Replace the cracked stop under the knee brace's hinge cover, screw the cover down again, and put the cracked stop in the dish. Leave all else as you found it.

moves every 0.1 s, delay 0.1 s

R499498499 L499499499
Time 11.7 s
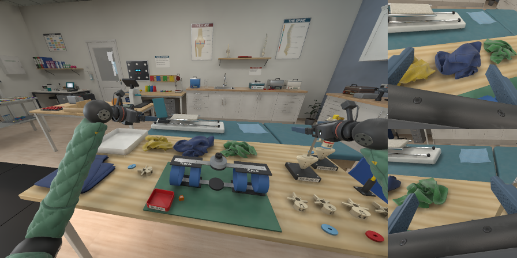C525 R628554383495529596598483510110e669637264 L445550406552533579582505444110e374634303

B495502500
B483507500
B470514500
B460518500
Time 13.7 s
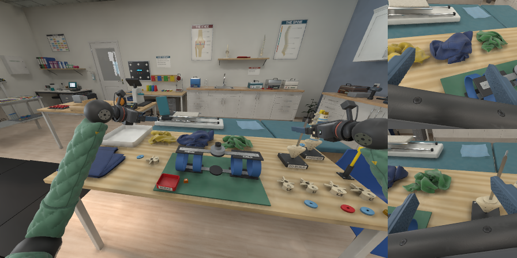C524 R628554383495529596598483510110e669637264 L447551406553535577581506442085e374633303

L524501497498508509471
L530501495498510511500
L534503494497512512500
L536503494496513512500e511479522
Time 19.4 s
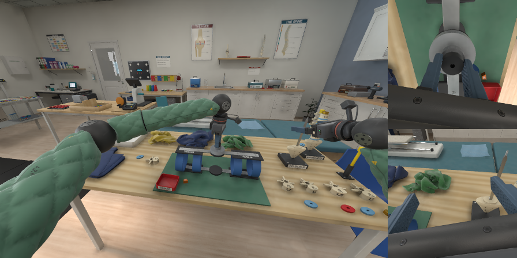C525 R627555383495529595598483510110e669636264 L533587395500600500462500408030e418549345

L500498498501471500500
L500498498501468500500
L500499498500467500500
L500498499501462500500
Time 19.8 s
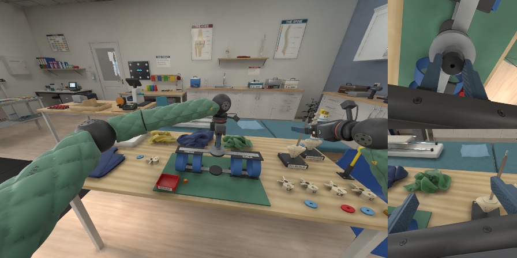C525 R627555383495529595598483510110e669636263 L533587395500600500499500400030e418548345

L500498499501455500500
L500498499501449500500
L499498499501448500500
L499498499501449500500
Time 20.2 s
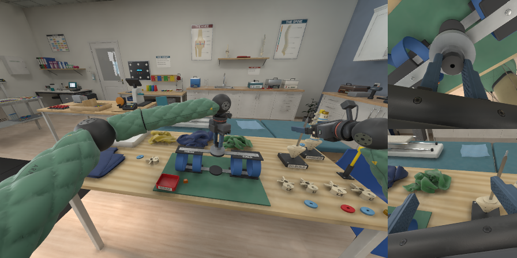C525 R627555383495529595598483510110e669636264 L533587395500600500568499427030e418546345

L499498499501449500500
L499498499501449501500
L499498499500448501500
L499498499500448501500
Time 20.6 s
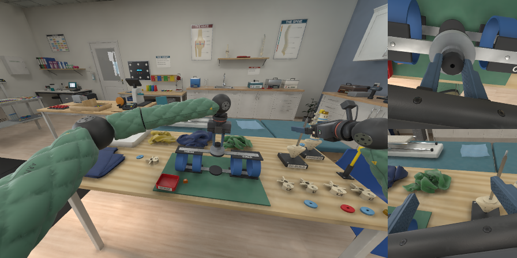C525 R627555383495529595598483510110e669636264 L533587395501600500599499485030e417545345

L499498499500448501500
L499498499500448501500
L499498499500448501500
L498498499500448501500
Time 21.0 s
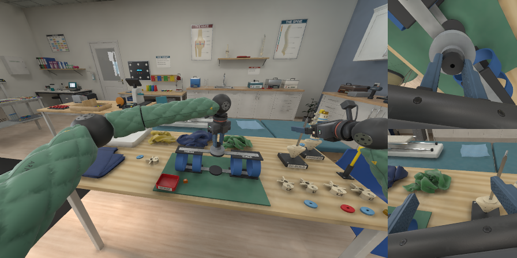C525 R627555383495529595598483510110e669636264 L534587395500600500581499558030e417543345

L498498499500448501500
L498498499500453501500
L498498498499460501500
L498498498499473500500
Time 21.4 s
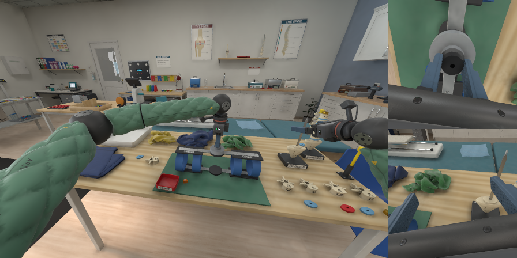C525 R627555383495529595598483510110e669636264 L533587395500600501519499598030e417540344

L498498498499487500500
hold
hold
L499498498500500500500
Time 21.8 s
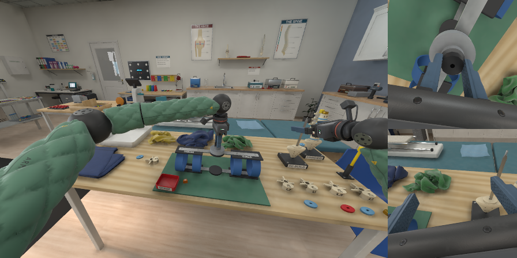C525 R627555383495529595598483510110e669636264 L533587395500600501494499600030e417539344

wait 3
L499498499500500500500
hold
hold
L499498498
L499498498500500500512
hold
hold
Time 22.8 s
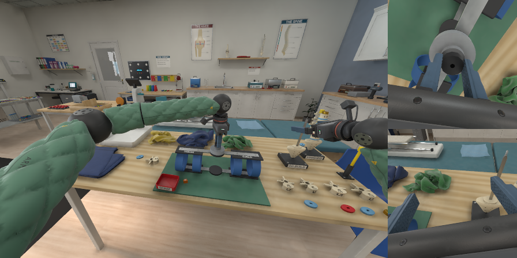C525 R627555383495529595598483510110e669636264 L534587395500600501493499600030e417539344

hold
hold
hold
hold
hold
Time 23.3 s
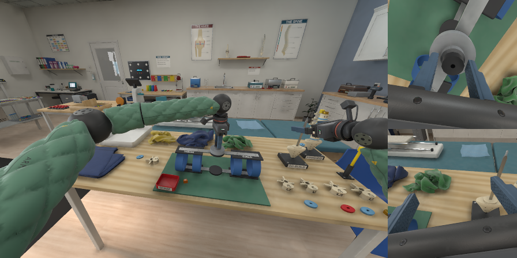C525 R627554383495529595598483510110e669636264 L533587395500600501493499600042e417538344

hold
L499499499500510500500
L499499499500524500500
L499499499500537500500
L499498498500546500500
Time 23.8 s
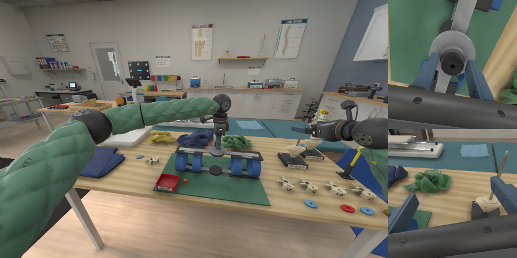C525 R627555383495529595598483510110e669636264 L533587395500600500517500599042e417539344

L499498498500552500500
L499499499500553501500
L499499499500554500500
L500499499500554500500
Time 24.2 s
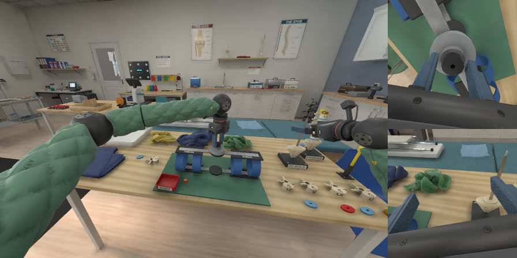C525 R627555383495529595598483510110e669636264 L533587395500600500581500559042e418541344

L499498499500554500500
L499498498500554500500
L499499498500553500500
L499499499500554500500
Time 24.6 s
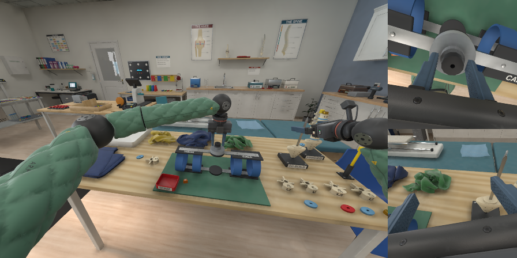C525 R627555383495529595598483510110e669636264 L533587395500600500598500481042e418544345

L500498499500553499500
L500498499500552499500
L499499498500554500500
L499499498500554500500
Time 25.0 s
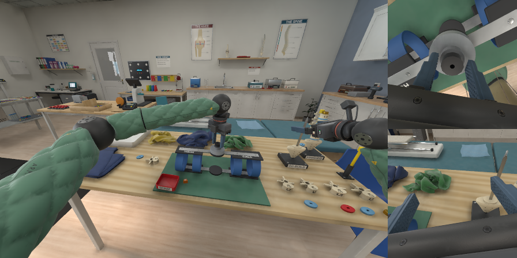C525 R627555383495529595598483510110e669636264 L533587395500600500555500417042e418546345

L500498499500554500500
L499498499500554499500
L499498498500553499500
L499499499500553500500
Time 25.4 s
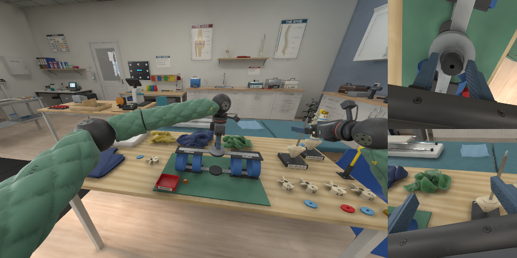C525 R627555383495529595598483510110e669636264 L533587395501600500477500403042e418547345

L499499499500553500500
L500499499500554500500
L499498498500554500500
L499498498500554500500
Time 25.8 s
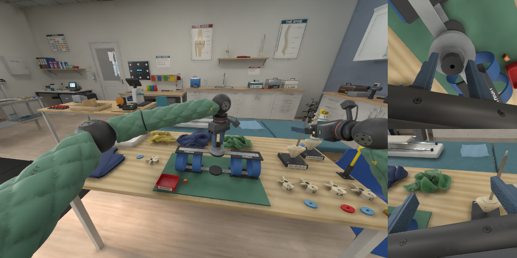C525 R627555383495529595598483510110e669636264 L533588395500600499415500448042e418549345

L499498499500554499500
L500499499500553499500
L500499499500554500500
L499498499501554500500
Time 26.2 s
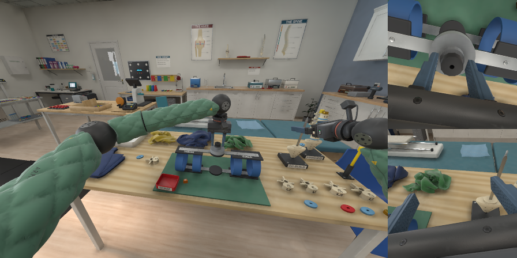C525 R627555383495529595598483510110e669636264 L533588395500600499403500526042e418550345

L499498499501548500500
L499498498500540500500
L500498498500527500500
L499498499500512500500
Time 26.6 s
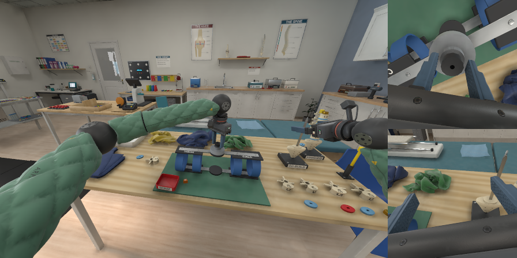C525 R627555383495529595598483510110e669636264 L533587395500600500441500581042e418550345

L499499499
hold
L500498498500499500485
hold
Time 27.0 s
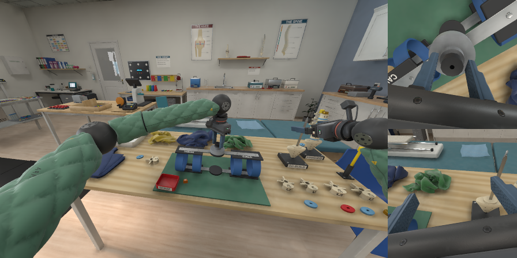C525 R627555383495529595598483510110e669636264 L533588395500600500445500584042e418550345

hold
L499499499
hold
L499499498501491500500
L499499498500477500500
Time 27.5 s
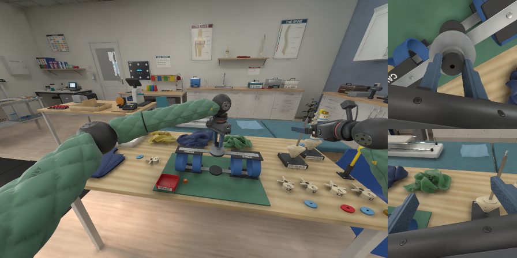C525 R627555383495529595598483510110e669636264 L533587395500600499445500583030e418550345

L499499499500463500500
L499499499500454500500e505504501
L499499498500448500500
L499499498500448500500
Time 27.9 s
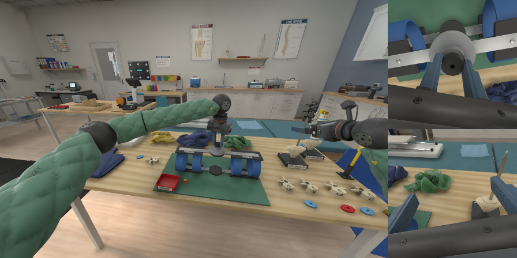C525 R627555383495529595598483510110e669636264 L533587395500600499411500545030e418550345

L499499498500447500500
L499499498500446500500
L499499499500446501500
L499499499500446501500
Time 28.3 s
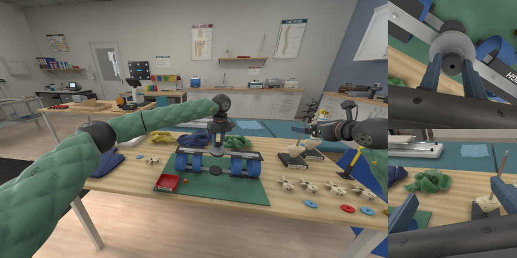C525 R627555383495529595598483510110e669636264 L533587395501600500405500469030e418549345

L499499498500447500500
L499498498500447500500
L499499498500447500500
L499499498500447500500e505502501
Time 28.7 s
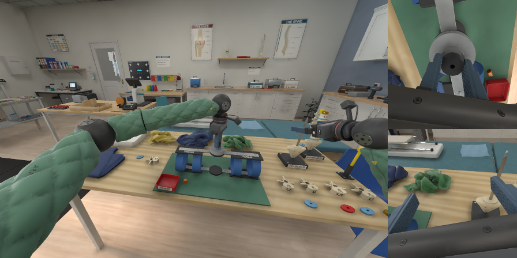C525 R627555383495529595598483510110e669636264 L533587395500600500457500409030e418548345

L499499499500447500500
L499499499500446500500
L499499499500446500500
L499498499500446500500
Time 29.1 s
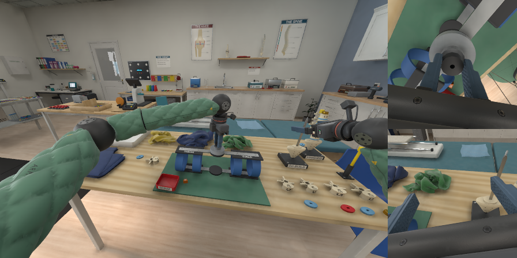C525 R627554383495529595598483510110e669636264 L533587395500600500536500407030e418547345

L499498499500446500500
L499499499500447500500
L499499499500448500500
L499499499500446500500
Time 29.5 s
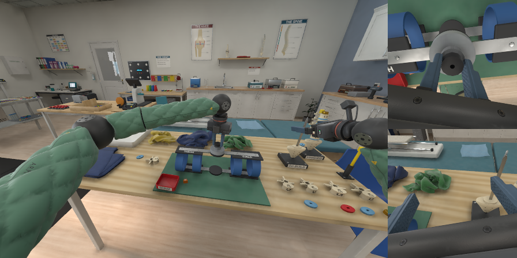C525 R627555383495529595598483510110e669636264 L533587395500600500592500460030e417544345

L499498499500446500500
L499498499500446500500e505502501
L499498499500446500500
L499499499500446500500
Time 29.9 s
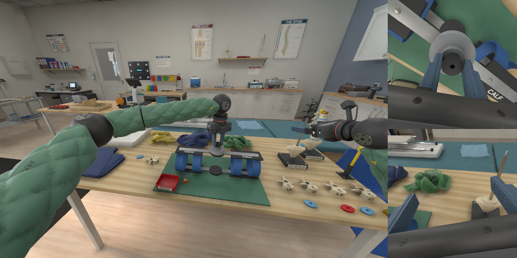C525 R627555383495529595598483510110e669636264 L533587395500600500587500549030e417543345

L499499498500447500500
L499498499500447500500
L499498499500452500500
L499498498500460500500
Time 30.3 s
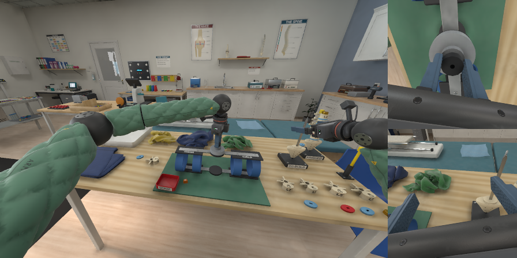C525 R627555383495529595598483510110e669636264 L533587395500600500535500594030e418541344

L499498498500472500500
L499498499500488500500
hold
hold
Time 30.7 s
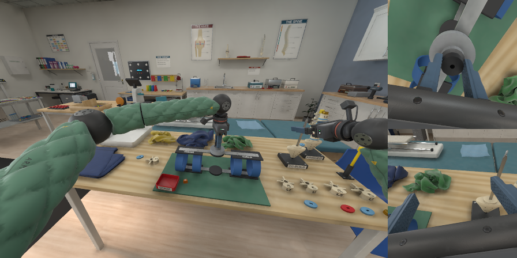C525 R627555383495529595598483510110e669636264 L533587395500600500494500600030e417539344

L499498498500500500512
hold
hold
hold
L499499499500504500500
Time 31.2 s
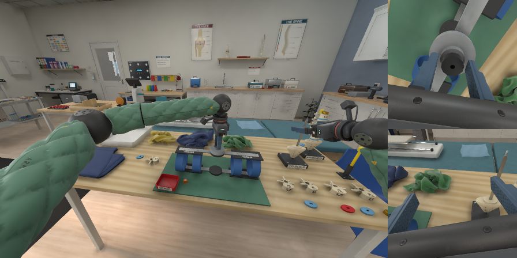C525 R627555383495529595598483510110e669636264 L533587395500600500494500600042e417539344

L499499499500516500500
L500498499500530500500
L500498499500542500500
L499499498500550500500
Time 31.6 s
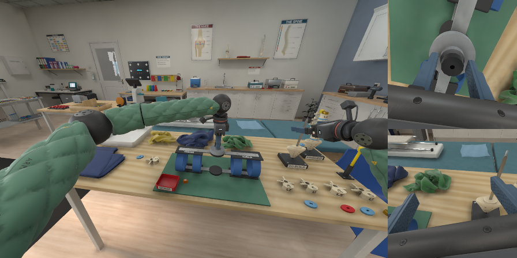C525 R627555383495529595598483510110e669636264 L533587395500600500517500598042e418540344

L499499498500552500500
L499499499500553500500
L500498499500553500500
L500498499500553500500
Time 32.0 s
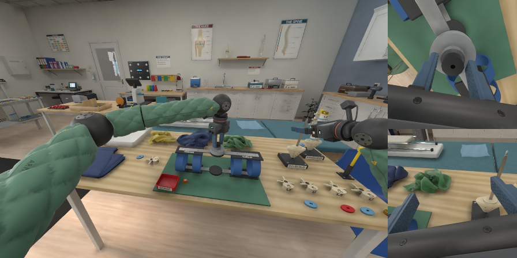C525 R627555383495529595598483510110e669636264 L533587395500600500582500558042e418542344

L499498499500553500500
L499499498500552499500
L499499498500553499500
L499499499500554500500
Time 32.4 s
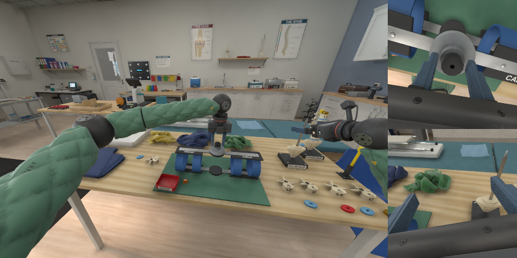C525 R627555383495529595598483510110e669636264 L533587395500600500598500482042e418544345

L499498499501554500500
L500498499501553500500
L500498498500554500500
L500498498499554500500
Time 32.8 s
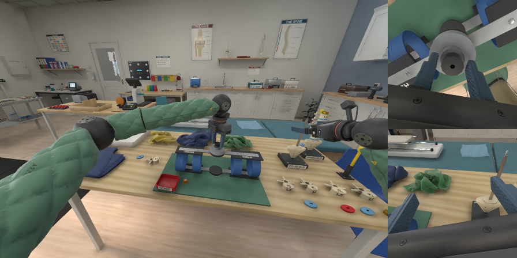C525 R627555383495529595598483510110e669636263 L533587395500600501555500417042e418546345

L499498499500554500500
L499499499500553499500
L499499498500552500500
L499498498500553500500
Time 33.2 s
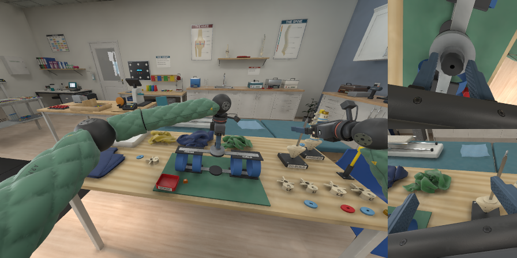C525 R627555383495529595598483510110e669636264 L533587395500600500477500403042e418548345

L499498498500554500500
L499499499500553500500
L499499499500554500500
L500498499500553500500
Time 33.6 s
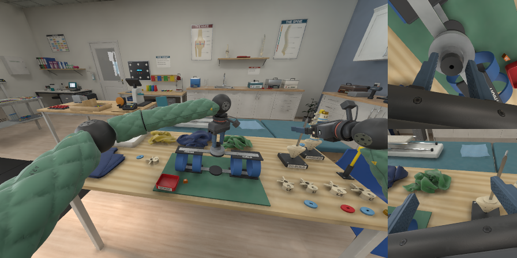C525 R627555383495529595598483510110e669637264 L533587395500600500414500449042e418549345

L500498499500554500500
L499498499500554500500
L499498498500554500500
L499498498500552500500
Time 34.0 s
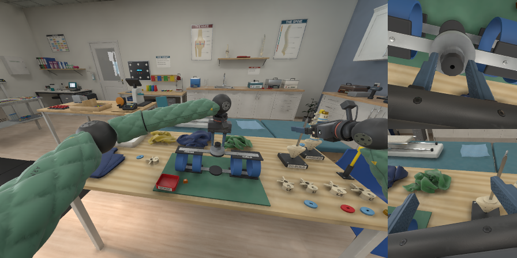C525 R627555383495529595598483510110e669637263 L533587395500600500403500526042e418549345

L499499499500544500500
L500499499500535500500
L500498499500519500500
L499498498500506500500
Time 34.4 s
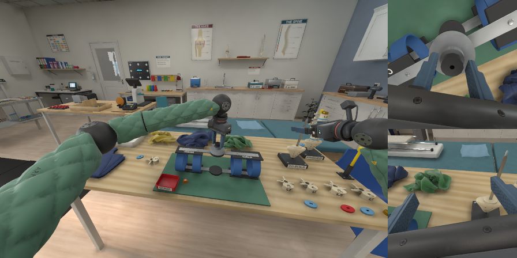C525 R627555383495529595598483510110e669636264 L533588395500600500441500580042e418550345

hold
hold
L499498499500500500484
hold
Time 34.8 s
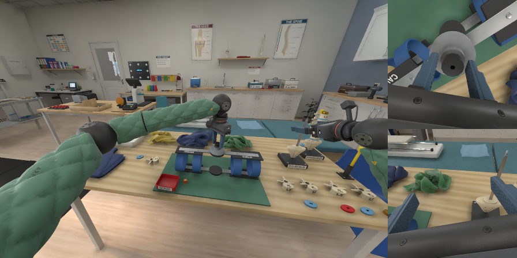C525 R627555383495529595598483510110e669636264 L533587395499600500445500584042e418550345

hold
hold
L500498499500496500500
L500498499500484500500e506505501
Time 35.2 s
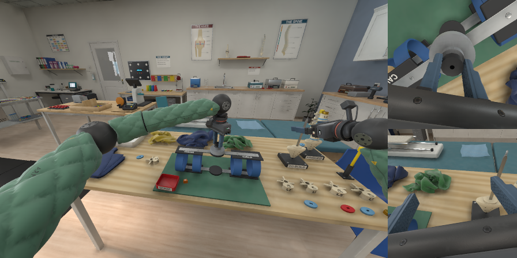C525 R627555383495529595598483510110e669636263 L533587395499600499445500584030e418550345

L500498498501470500500
L500498499501458500500
L500498499500449500500
L499498499500447500500
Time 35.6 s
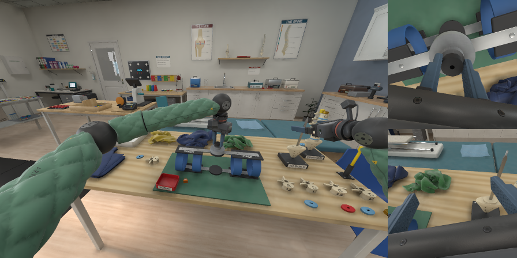C525 R627554383495529595598483510110e669636264 L533587395500600499416500554030e419550345

L499498499501447500500
L499498499501446500500
L499498499500448500500
L499498499500446500500e505502501
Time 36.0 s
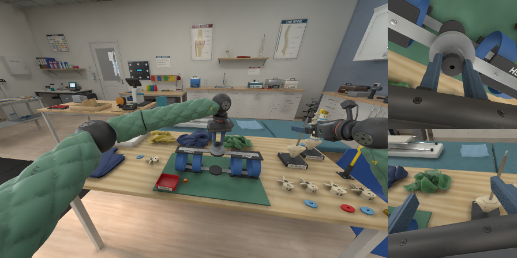C525 R627554383495529595598483510110e669636264 L533587395500600499405500468030e418548345

L499498499500446500500
L499498499500446500500
L499498499500446500500
L499498499500447500500
